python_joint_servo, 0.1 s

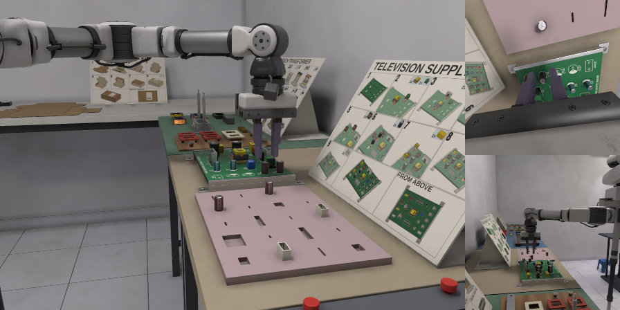R joints -68 92 90 97 88 89 49, 740 176 79, 0 0 -100, -98 -21 0, 25. Torso joints 615. Base. Camera 659 -623 279, 1 97 -25, 100 -1 0
arm.servo_j([-1.186, 1.597, 1.576, 1.694, 1.543, 1.558, 0.856])
arm.gripper.move(0.025)
torso.move(0.615)
base.move(0.000, 0.000, 0.000)

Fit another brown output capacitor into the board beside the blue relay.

arm.servo_j([-1.138, 1.602, 1.576, 1.744, 1.539, 1.557, 0.757])
arm.gripper.move(0.028)
